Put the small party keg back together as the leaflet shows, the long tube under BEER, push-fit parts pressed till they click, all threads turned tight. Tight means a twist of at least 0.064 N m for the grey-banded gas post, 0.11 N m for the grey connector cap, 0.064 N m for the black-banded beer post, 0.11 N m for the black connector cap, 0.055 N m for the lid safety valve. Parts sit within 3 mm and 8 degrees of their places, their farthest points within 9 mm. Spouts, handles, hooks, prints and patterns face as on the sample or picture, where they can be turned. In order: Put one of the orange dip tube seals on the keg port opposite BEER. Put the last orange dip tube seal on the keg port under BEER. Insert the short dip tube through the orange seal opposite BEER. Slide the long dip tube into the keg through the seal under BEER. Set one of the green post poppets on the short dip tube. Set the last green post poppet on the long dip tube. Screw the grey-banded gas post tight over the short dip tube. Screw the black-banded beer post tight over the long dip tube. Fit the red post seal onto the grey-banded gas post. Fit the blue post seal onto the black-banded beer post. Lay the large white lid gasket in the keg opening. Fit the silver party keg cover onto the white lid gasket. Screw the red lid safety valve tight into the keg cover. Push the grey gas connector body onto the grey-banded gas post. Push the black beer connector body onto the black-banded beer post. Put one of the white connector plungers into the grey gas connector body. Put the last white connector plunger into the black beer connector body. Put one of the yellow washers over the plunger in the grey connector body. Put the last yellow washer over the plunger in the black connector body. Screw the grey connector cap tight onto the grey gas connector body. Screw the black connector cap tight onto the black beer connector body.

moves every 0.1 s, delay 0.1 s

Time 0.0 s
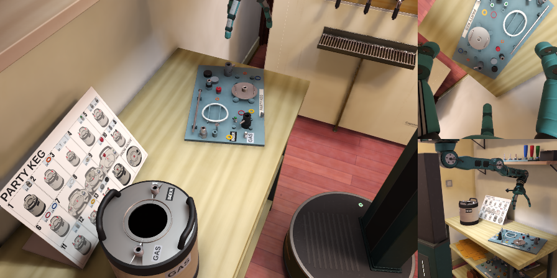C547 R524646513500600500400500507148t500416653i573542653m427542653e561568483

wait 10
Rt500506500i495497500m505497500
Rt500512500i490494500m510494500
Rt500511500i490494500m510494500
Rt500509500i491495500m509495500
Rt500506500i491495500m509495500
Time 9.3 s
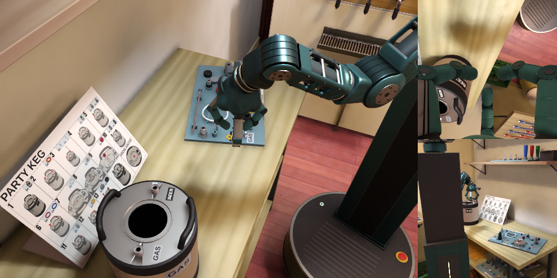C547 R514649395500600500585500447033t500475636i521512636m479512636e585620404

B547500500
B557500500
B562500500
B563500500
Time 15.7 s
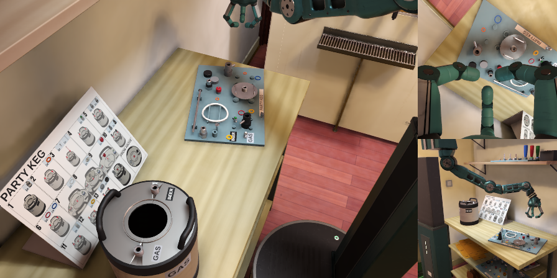C547 R527669544500600500491500400026t500479636i518511636m482511636e556610468

R500525500e500522500
R500523500e500523500
R500522500e500523500
R500522500e500523500
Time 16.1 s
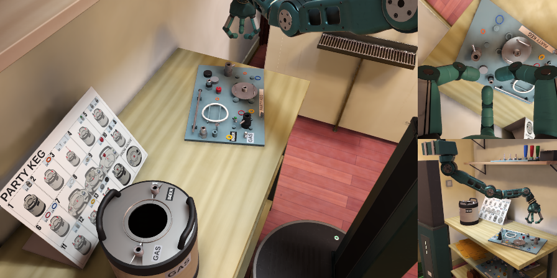C547 R527680544500600500491500400026t500479636i518511636m482511636e556620468

R500523500e500523500
R500523500e500523500
R500523500e500523500
R500523500e500523500
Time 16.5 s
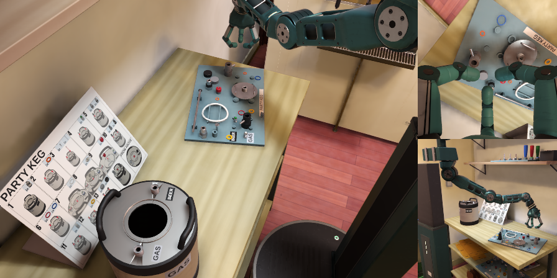C547 R527689544500600500491500400026t500479636i518511636m482511636e556629468

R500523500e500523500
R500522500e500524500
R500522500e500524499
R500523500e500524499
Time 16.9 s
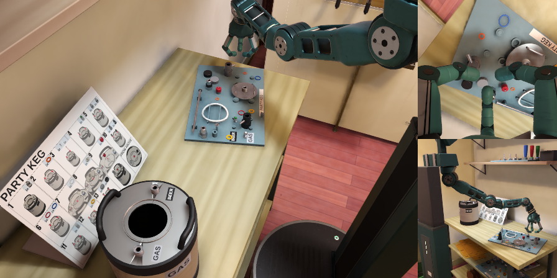C547 R527698544500600500491500400026t500479636i518511636m482511636e556639468

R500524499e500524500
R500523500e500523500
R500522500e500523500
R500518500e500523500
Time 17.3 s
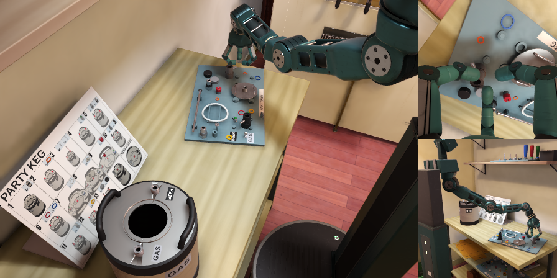C547 R527708544500600500491500400026t500479636i518511636m482511636e556648468

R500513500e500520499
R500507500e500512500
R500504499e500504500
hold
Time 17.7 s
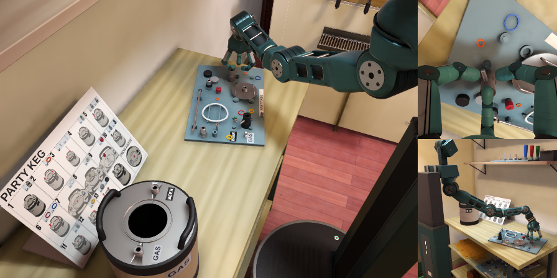C547 R527712544500600500492500400025t500479636i518511636m483510635e556654468

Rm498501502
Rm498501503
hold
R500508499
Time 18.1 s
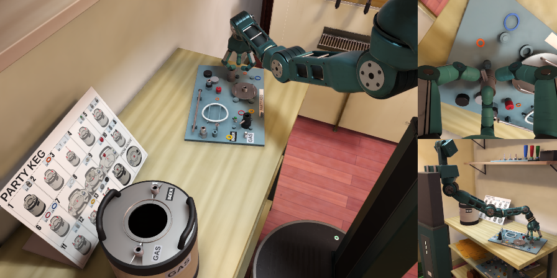C547 R527712544500600500491500400025t500479636i518511636m483510635e556654468

R501516500m497501503
R501524499m497502504
R502530499m494503507
R502535498m492504510
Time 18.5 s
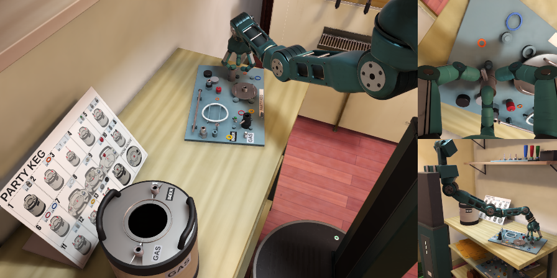C547 R526713544498600501492501400022t500479636i518511636m487508629e556652469

R504540497m490506513
R505542495m488507515
R497506505499500499500m486508517
R498505505499500499500m482510520
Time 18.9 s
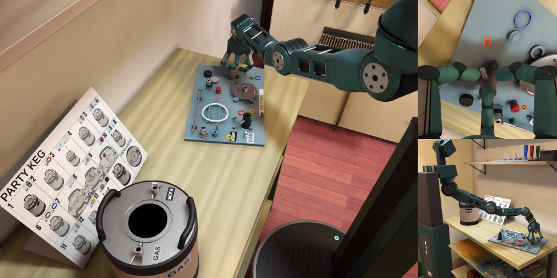C547 R525714546495600502492502400020t500479636i518511636m489506626e556648471

Rt500499500m482510517
R501513497
Rm484509513
Rm484509511
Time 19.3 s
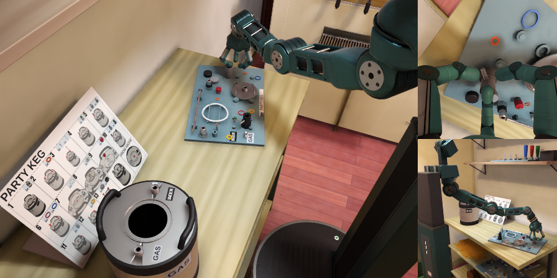C547 R524712548494600503492502400025t500478637i518511636m483510636e556648471

R501514497
hold
R501513497
R501512496
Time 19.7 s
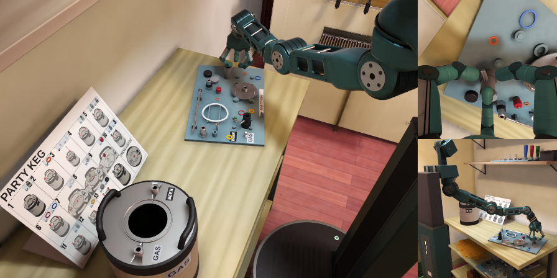C547 R524712548494600503492502400028t500478636i518511636m480512637e556648471

R501511496
hold
R501511497m490506507
R501510497m491505507
